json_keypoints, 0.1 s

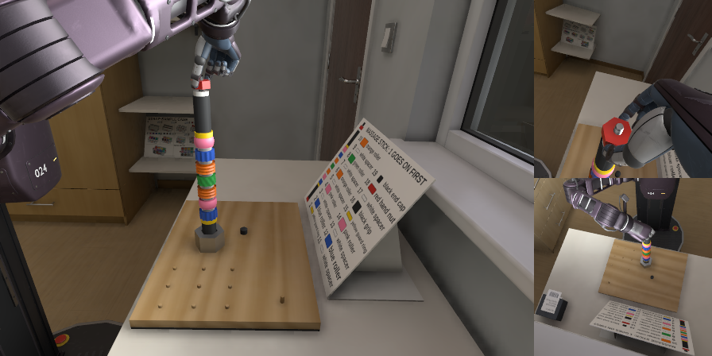R 437 -33 392, -38 19 -90, 43 90 0, 19, tips 13 17 104, 12 61 105, 6 36 62, -9 33 56, -18 33 50. Base. Camera 450 -653 472, 17 90 -41, 98 -17 2
{"arm": {"points": [483.4, -55.4, 500.7, 428.8, -50.7, 392.1, 445.9, -15.3, 392.2], "thumb": [12.5, 16.7, 104.4], "index": [12.2, 61.0, 105.3], "middle": [5.7, 36.3, 61.9], "ring": [-8.8, 33.5, 55.5], "little": [-18.4, 33.1, 50.2]}, "base": [0.0, 0.0, 0.000]}

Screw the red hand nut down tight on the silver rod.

{"arm": {"points": [479.2, -62.5, 501.5, 427.8, -48.2, 392.7, 446.6, -20.5, 392.6], "thumb": [12.5, 20.0, 104.4], "index": [12.2, 56.0, 105.4], "middle": [5.7, 36.3, 62.0], "ring": [-8.8, 33.5, 55.6], "little": [-18.2, 33.1, 50.3]}}
